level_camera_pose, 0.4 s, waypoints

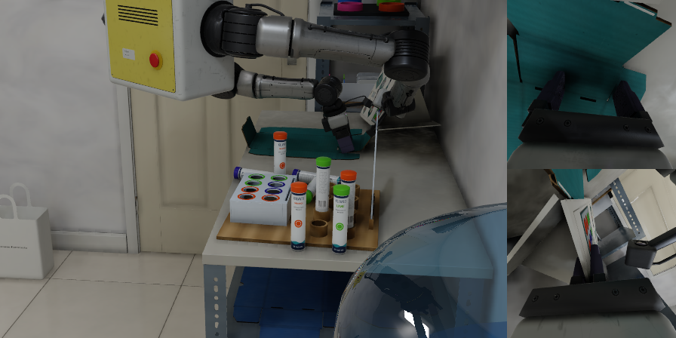R 394 533 2058, -3 30 95, -90 -42 10, 3. L 278 645 2032, 35 94 2, -7 5 -100, 80. Base. Camera 1528, 0 34 94, 100 0 0
R599633765497530595410458510003 L570661758535594502493505400080 B500500500

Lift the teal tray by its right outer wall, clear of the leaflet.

R598634764495529595410457509000 L570662757536593500492504400080
